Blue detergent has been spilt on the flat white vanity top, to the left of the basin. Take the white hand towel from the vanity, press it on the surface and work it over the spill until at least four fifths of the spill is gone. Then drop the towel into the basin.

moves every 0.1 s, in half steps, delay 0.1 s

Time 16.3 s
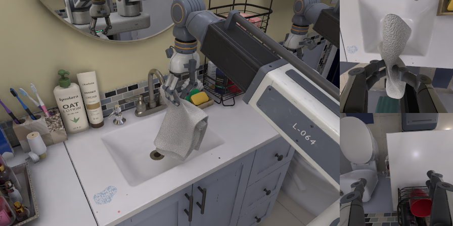C535 R623614489500600500415500447126t500425646i512574647m488574647e629558464 L505601405496600498584505553006t500499640i512476645m488476645e520547386

L405512432496500506500i500528489
L406516434495500507500m500529488
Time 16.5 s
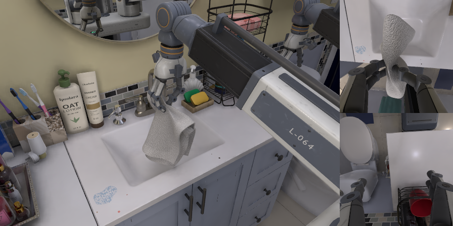C535 R623614489500600500415500447126t500425646i512574647m488574647e629558464 L495602398494600497584507553006t500499641i512476645m488476646e513548381

L407522435495500507500
L409530436495500507500t500473479
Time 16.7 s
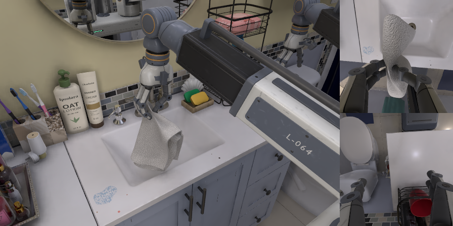C535 R623614489500600500415500447126t500425646i512574647m488574647e629558464 L488604393493600495584508553006t500499641i512476645m488476646e509549379

L412542437495500507500
L417550439496500509500
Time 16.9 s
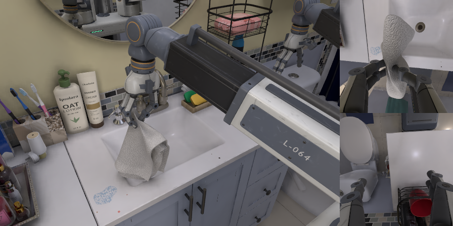C535 R623614489500600500415500447126t500425646i512574647m488574647e629558464 L478607387491599494584511553006t500499640i512476646m488476646e502552375

L422560443497500508500
L425566446496500506500
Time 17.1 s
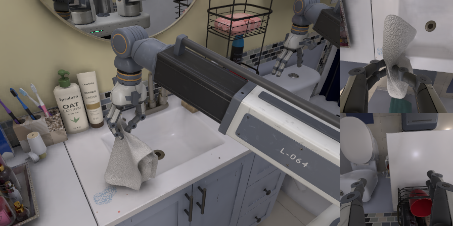C535 R623614489500600500415500447126t500425646i512574647m488574647e629558464 L469612381489599492584514553006t500499640i512476646m488476646e496556371

L431574448496500506500
L435580452496500506500
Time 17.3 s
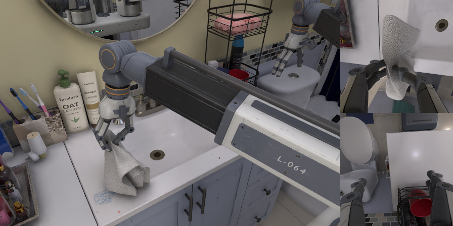C535 R623614489500600500415500447126t500425646i512574647m488574647e629558464 L462619376487599491584516552006t500499640i512476646m488476646e490562367

L438584453498500505500
L439586455498498505500
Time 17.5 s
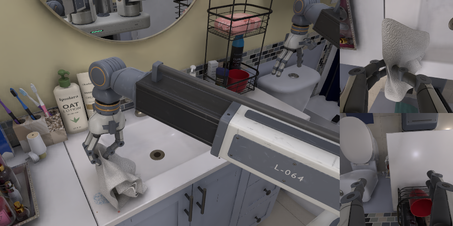C535 R623614489500600500415500447126t500425646i512574647m488574647e629558464 L455627371485598490584518552006t500498640i512476646m488476646e485569364

L444582457
L451576462499500503500
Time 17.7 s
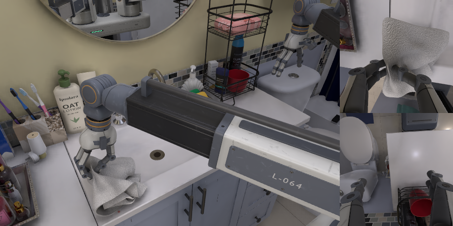C535 R623614489500600500415500447126t500425646i512574647m488574647e629558464 L449636367484598490583519552006t500498640i512476646m488476646e480576361

L463568472
L478558484i500529488
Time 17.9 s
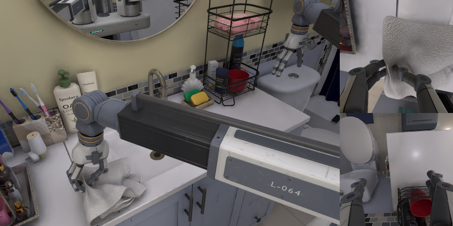C535 R623614489500600500415500447126t500425646i512574647m488574647e629558464 L443644363483598489583520552006t500498640i512476646m488476646e476583358

L491542491
L498526496
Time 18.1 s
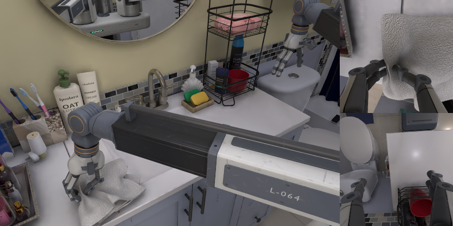C535 R623614488500600500415500447126t500425646i512574647m488574647e629558464 L441651361483598489583520552006t500498640i512476646m488476646e473589356

L501514497
hold
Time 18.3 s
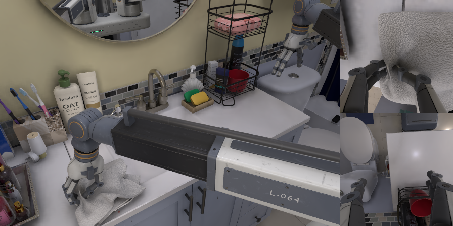C535 R623614488500600500415500447126t500425646i512574647m488574647e629558464 L440654361483598489583520552005t500498640i512475646m488476646e473591356

L502508499500500500500t500474480
hold
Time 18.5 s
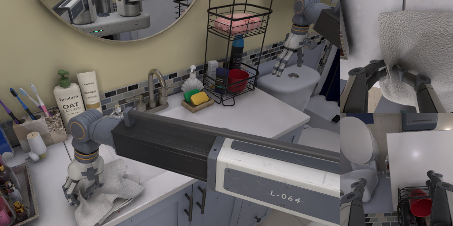C535 R623614488500600500415500447126t500425646i512574647m488574647e629558464 L440654360482598489583521552006t500498640i512475646m488476646e473591356

hold
L517506512
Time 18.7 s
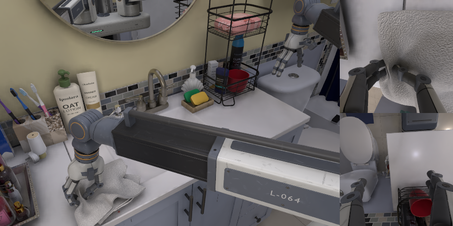C535 R623614488500600500415500447126t500425646i512574647m488574647e629558464 L440654360482598489583521552005t500498640i512475646m488476646e473591356

L531506522
L545508535
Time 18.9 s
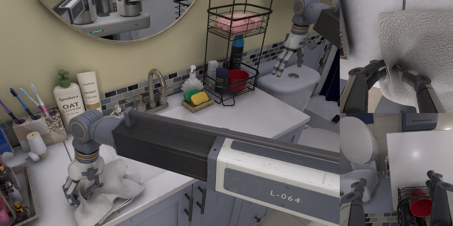C535 R623614488500600500415500447126t500425646i512574647m488574647e629558464 L441654361482598489583521552005t500498640i512475646m488476646e474591357

L554506540
L562504538
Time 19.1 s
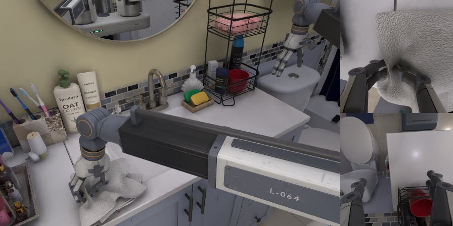C535 R623614488500600500415500447126t500425646i512574647m488574647e629558464 L446654365482598489583521552005t500497640i512475646m488475646e480591361

L560504526
L535504494
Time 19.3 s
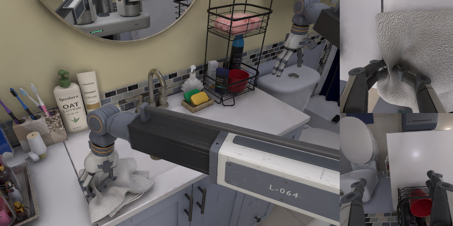C535 R623614488500600500415500447126t500425646i512574647m488574647e629558464 L450654368482598489583521552005t500498640i512475646m488475646e483591362

L503504467
L471504452
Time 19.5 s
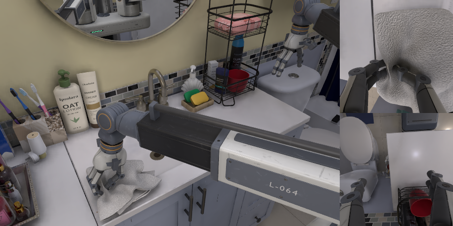C535 R623614489500600500415500447126t500425646i512574647m488574647e629558464 L454654368482598489583521552005t500498640i512475646m488476646e486591362

L452504455
L442504465
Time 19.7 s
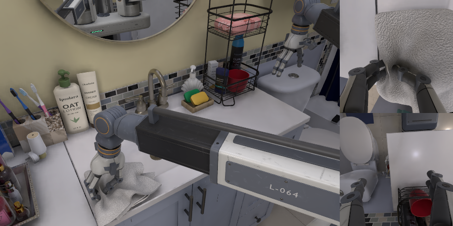C535 R623614489500600500415500447126t500425646i512574647m488574647e629558464 L451654363482598489583521552005t500498640i512475646m488476646e482591357

L444502479
L478502505
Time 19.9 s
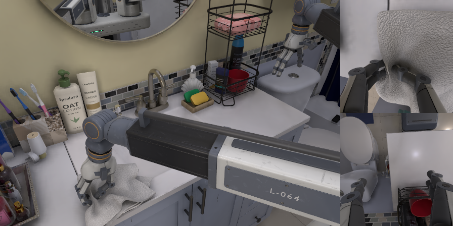C535 R623614488500600500415500447126t500425646i512574647m488574647e629558464 L445654360482598489583521552005t500498640i512475646m488476646e477591355

L516504528
L548504541
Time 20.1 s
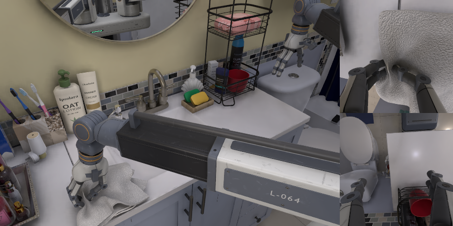C535 R623614488500600500415500447126t500425646i512574647m488574647e629558464 L443654360483598489583521552005t500498640i512475646m488476646e476591355

L558504540
L557504534
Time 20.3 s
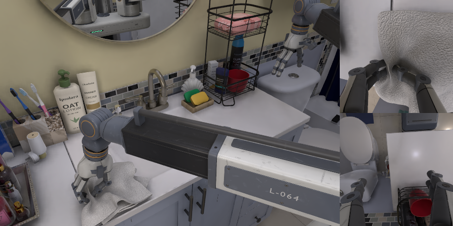C535 R623614488500600500415500447126t500425646i512574647m488574647e629558464 L447654364482598489583521552005t500498640i512475646m488475646e479591358

L547504526
L529504517
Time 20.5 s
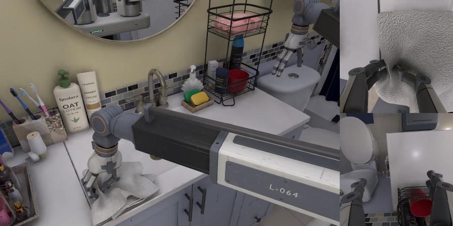C535 R623614488500600500415500447126t500425646i512574647m488574647e629558464 L452654367482598489583521552005t500498640i512475646m488475646e485591361

hold
L505504502
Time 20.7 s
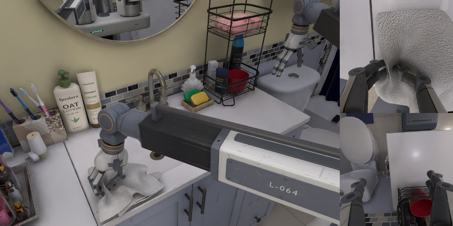C535 R623614488500600500415500447126t500425646i512574647m488574647e629558464 L456654369482598489583521552005t500498640i512475646m488475646e488591363

hold
hold
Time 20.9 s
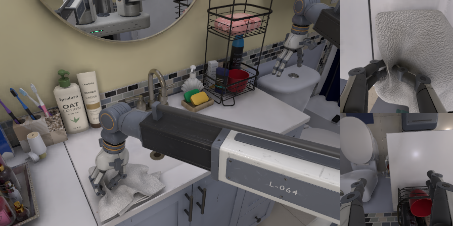C535 R623614488500600500415500447126t500425646i512574647m488574647e629558464 L456654369482598489583521552005t500498640i512475646m488475646e488591362

L504486503
L507466505
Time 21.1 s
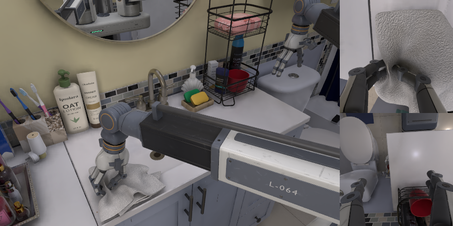C535 R623614488500600500415500447126t500425646i512574647m488574647e629558464 L456654369482598489583521552005t500498640i512475646m488475646e488591362

L508442507
L509422509501500497500
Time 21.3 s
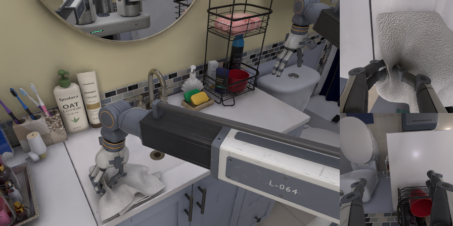C535 R623614489500600500415500447126t500425646i512574647m488574647e629558464 L456652369482598489583521552005t500498640i512475646m488476646e488589363

L510398511503500496500
L512384514504500494500
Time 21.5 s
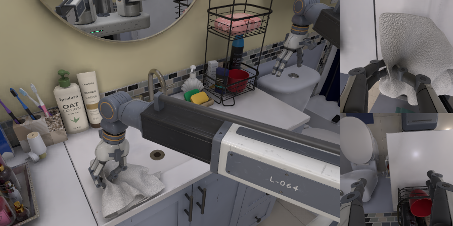C535 R623614489500600500415500447126t500425646i512574647m488574647e629558464 L457645370483598489583520552005t500498640i512475646m488476646e488583363

L516378519505500493500
L518380527505500493500
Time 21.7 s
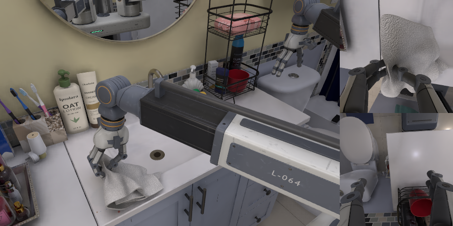C535 R623614489500600500415500447126t500425646i512574647m488574647e629558464 L458634372485598490583518552005t500498640i512475646m488476646e488574364

L527388540505500493500
L534398554504500491500
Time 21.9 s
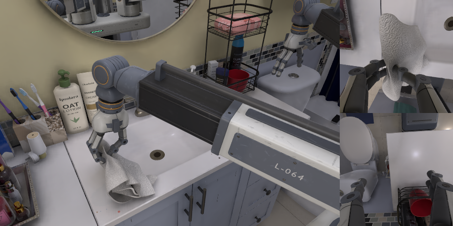C535 R623614489500600500415500447126t500425646i512574647m488574647e629558464 L460622374487599492584515552006t500498640i512476646m488476646e488564365

L542414570504500491500t500473479
L547430584504500491500m500530488
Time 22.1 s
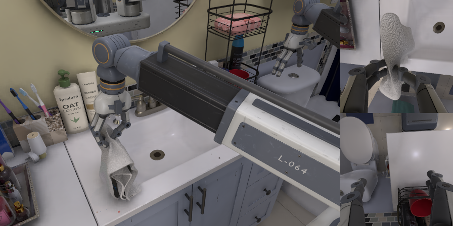C535 R623614489500600500415500447126t500425646i512574647m488574647e629558464 L464609381491599494584511553006t500498641i512476646m488476646e490552372

L552454594505500493500
L557474599505500493500
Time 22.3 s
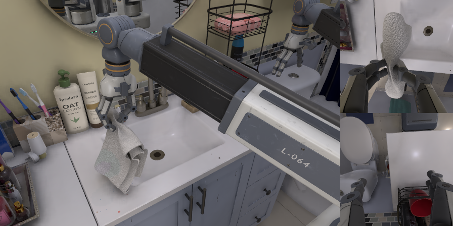C535 R623614488500600500415500447126t500425646i512574647m488574647e629558464 L467604388493600495585509553006t500498641i512476646m488476646e491549376

L559496602505498493500
L558514601505498493500
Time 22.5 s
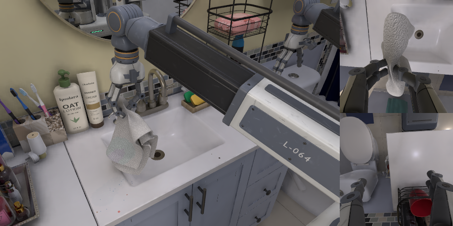C535 R623614489500600500415500447126t500425646i512574647m488574647e629558464 L474602400495600497585506553006t500499641i512476646m488476646e496546388

L552538594505500493500i500529488
L549560583
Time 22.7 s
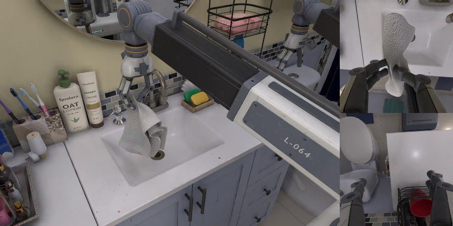C535 R623614489500600500415500447126t500425646i512574647m488574647e629558464 L479603408497600498584503554006t500499641i512476646m488476646e497547392

L541584567503500496500
L533598551t500472478
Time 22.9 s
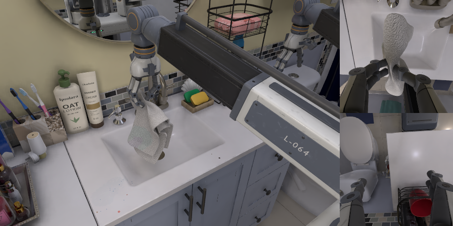C535 R623614489500600500415500447126t500425646i512574647m488574647e629558464 L484609417499600499585501553006t500499641i512476646m488476646e500552399

L521608532
L514612518
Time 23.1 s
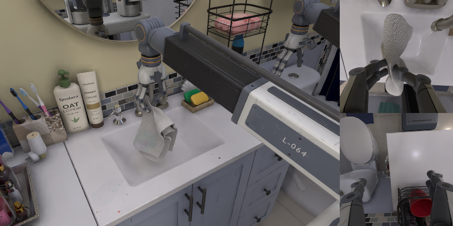C535 R623614489500600500415500447126t500425646i512574647m488574647e629558464 L487619423500600499585501553006t500499641i512476646m488476646e503560404

L508604507
L505590502
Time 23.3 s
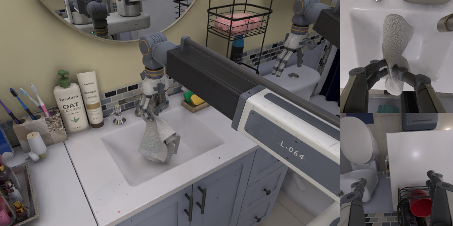C535 R623614489500600500415500447126t500425646i512574647m488574647e629558464 L489630425500600499585500553006t500499641i512476646m488476646e504570406

L502570499
L502554499
